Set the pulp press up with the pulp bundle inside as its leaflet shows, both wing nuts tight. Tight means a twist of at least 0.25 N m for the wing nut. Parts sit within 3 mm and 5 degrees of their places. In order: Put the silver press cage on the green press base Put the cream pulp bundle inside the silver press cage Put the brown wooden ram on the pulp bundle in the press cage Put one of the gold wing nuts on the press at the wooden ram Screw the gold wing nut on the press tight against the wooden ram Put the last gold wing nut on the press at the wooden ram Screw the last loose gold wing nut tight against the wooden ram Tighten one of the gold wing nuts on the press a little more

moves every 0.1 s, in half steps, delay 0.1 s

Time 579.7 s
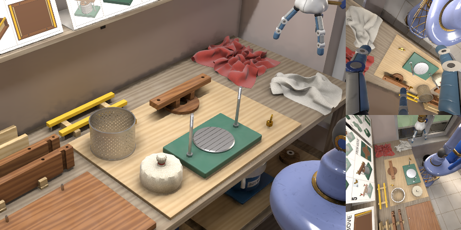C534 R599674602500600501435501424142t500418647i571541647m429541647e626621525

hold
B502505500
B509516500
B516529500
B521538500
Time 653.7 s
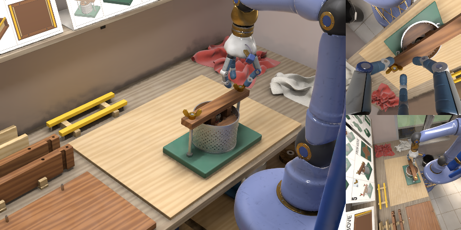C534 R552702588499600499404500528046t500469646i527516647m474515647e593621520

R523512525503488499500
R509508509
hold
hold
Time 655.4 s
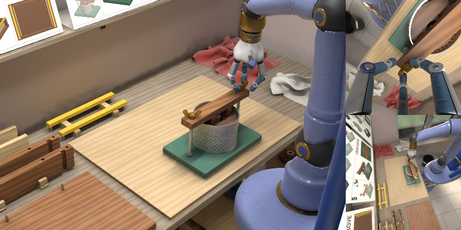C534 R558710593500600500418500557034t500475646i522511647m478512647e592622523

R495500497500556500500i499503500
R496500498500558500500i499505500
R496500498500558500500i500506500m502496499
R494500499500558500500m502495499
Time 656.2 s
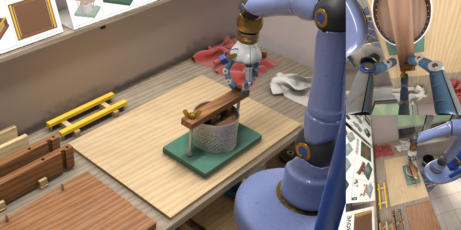C534 R556710592500600500489500599036t500475646i523505646m477517647e592622523

R497500501500520500500i499513502m503490498
R499500502500520500500i498514502
R499500502499520502500i498514502m504489498
R498500504499522502500i498515501m504489497
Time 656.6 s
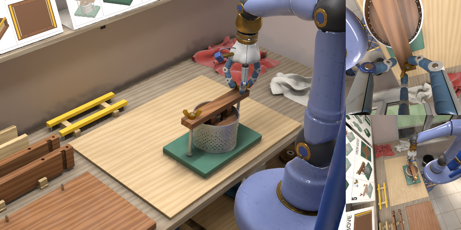C534 R555710592500600500506500600036t500475646i523506646m477516647e591622523

R498500504500522500500i498516501m504488497
R499500502500520500500m504488497
R499500502500520500500i498517501m505488497
R498500504500522500500i497518501
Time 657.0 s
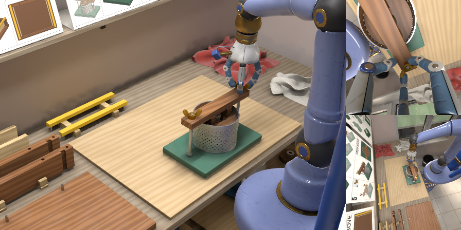C534 R555710592500600500520500598035t500475646i523508646m477515647e591622523

R498500504500522500500i497518501m505487496
R502500501500492500500i497519501m506487496
Ri497520501
Ri497519501m507488496
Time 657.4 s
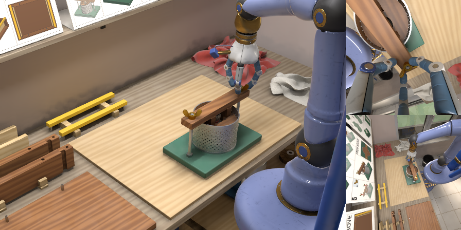C534 R554710592500600500525500597035t500475646i522510646m477513647e591622523

Rm507488496
hold
R502500501500494500500t500494500i503521499m502491496
R504500502500478500500t500489500i509525499m496494497
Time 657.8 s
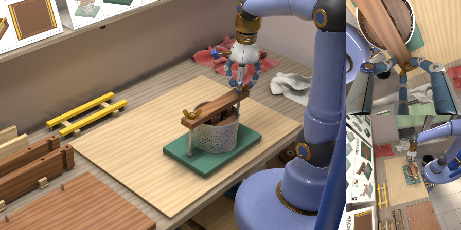C534 R555710592500600500521500598036t500475646i522512647m477513647e591622523

R505490503500476500500t500485500i517528498m489498497
R503470504500488500500t500483500i524528497m482504498
R504442502t500483500i528529495m477510499
R507420490t500483500i517506498m481516501
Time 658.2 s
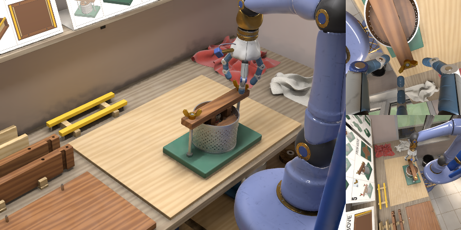C534 R555705592500600501509499600077t500456647i540539645m464513644e592622522

R515412474498500499500t500489500i505492502m490513502
R525418459i498487503m497509502
R527434455i498488502
R523452462
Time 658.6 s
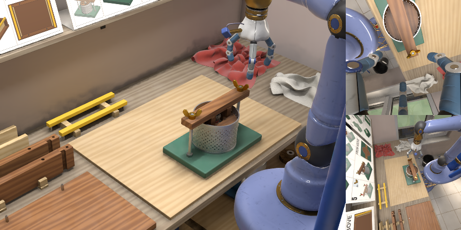C534 R559687585499600501509499600102t500442647i550534646m450529647e597621515

R513474478
R504490491
R501498498
hold
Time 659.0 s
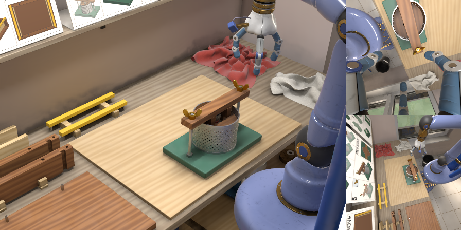C534 R562682581500600500509500600100t500442647i550529646m450529647e601622509

hold
hold
hold
hold
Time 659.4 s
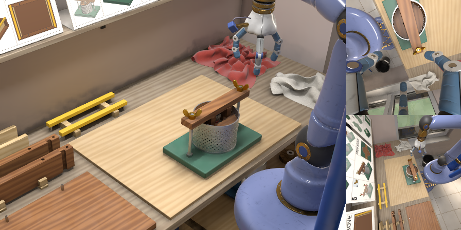C534 R562682581500600500509500600100t500442647i550529646m450529647e601622510

hold
hold
hold
hold
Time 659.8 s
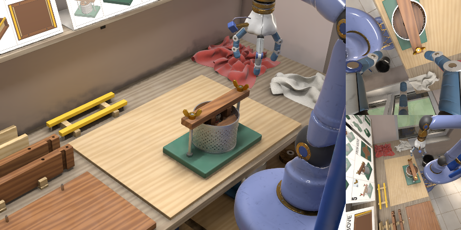C534 R562682581500600500509500600100t500442647i550529646m450529647e601622510

done
